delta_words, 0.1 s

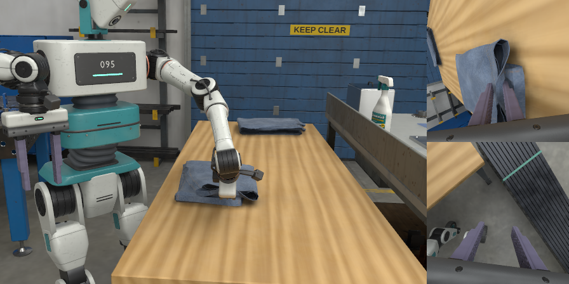R -393 329 863, 0 100 0, -76 0 -65, 58. L 57 477 1188, 6 62 78, -5 78 -62, 20. Base. Camera 517, 0 26 97, 100 -1 0

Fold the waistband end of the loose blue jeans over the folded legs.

R right 0 L left 1 down 1 near 10 tipnear 3 open 1 B500500500
